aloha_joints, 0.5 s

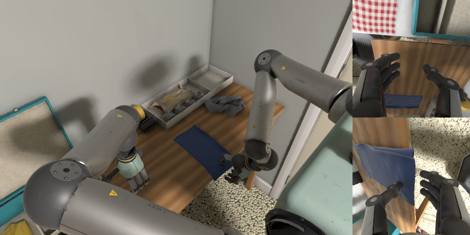R joints 91 18 -135 135 -75 -61 31, 402 -151 7, 57 1 -82, -82 -1 -57, 37, tips 0 -27 144, 23 27 146, 0 27 146, -23 27 146. L joints 113 32 -123 101 -65 11 -22, 560 194 134, 7 0 -100, 100 2 7, 49, tips 0 34 145, 23 -33 147, 0 -32 147, -23 -33 147. Torso joints 704. Base. Camera 96 406 886, 53 -49 -69, -70 -72 -3
[1.974, 0.560, -2.150, 1.760, -1.129, 0.195, -0.386, 0.39, 0.000, 0.034, 0.145, 0.023, -0.033, 0.147, 0.000, -0.032, 0.147, -0.023, -0.033, 0.147, 1.583, 0.308, -2.351, 2.350, -1.302, -1.071, 0.546, 0.29, 0.000, -0.027, 0.144, 0.023, 0.027, 0.146, 0.000, 0.027, 0.146, -0.023, 0.027, 0.146, 0.704, 0.000, 0.000, 0.000]

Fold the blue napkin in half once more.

[1.973, 0.560, -2.150, 1.760, -1.129, 0.195, -0.386, 0.39, 0.000, 0.035, 0.145, 0.023, -0.033, 0.147, 0.000, -0.033, 0.147, -0.023, -0.033, 0.147, 1.591, 0.342, -2.348, 2.330, -1.228, -1.065, 0.442, 0.27, 0.000, -0.027, 0.145, 0.023, 0.025, 0.146, 0.000, 0.026, 0.147, -0.023, 0.025, 0.146, 0.704, 0.000, 0.000, 0.000]
